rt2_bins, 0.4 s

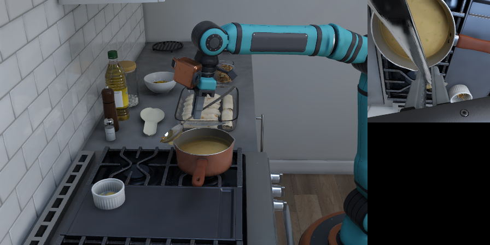R 657 234 225, 19 8 -98, -37 93 0, 9. Camera 532 1488 811, 12 -89 -44, -99 -10 -5

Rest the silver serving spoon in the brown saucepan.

0 90 102 110 131 120 123 254
